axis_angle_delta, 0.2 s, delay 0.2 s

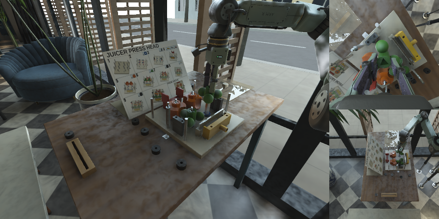R 588 -32 160, 1 0 -100, -76 65 -1, 34. Base. Camera 272 478 422, 64 -55 -54, -66 -75 -1

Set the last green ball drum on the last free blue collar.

position: -0.1 -0.1 -0.5; rotation: -0.05 0.59 0.80 0.4; gripper: 2.4
base: 0.0 0.0 0.0
